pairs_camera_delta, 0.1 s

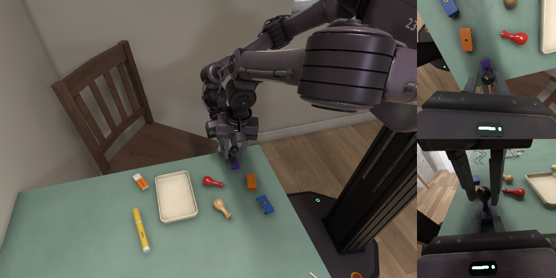R 72 51 826, 24 93 -28, -97 20 -17, 24. L 79 36 782, 1 70 71, -99 -8 9, 37. Camera 642, -1 -70 -71

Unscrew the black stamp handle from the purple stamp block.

R: position x=+0 y=+0 z=+0 grip=-23 | L: position x=+0 y=+0 z=+0 rotation rx=+0.2 ry=+19.0 rz=+19.1
